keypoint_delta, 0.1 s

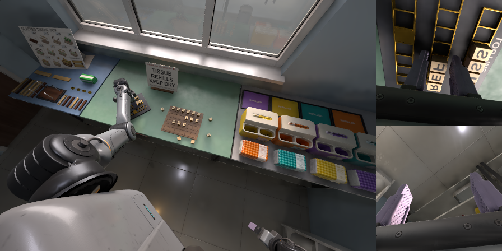R 346 765 -236, 0 100 0, -71 0 71, 94. L -414 816 548, 0 100 0, -53 0 85, 36. Base. Head 45 66. Camera 1652, 0 91 41, 100 0 0

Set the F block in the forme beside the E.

R500500500 L500498500500500500500500500 B500500500 E500500
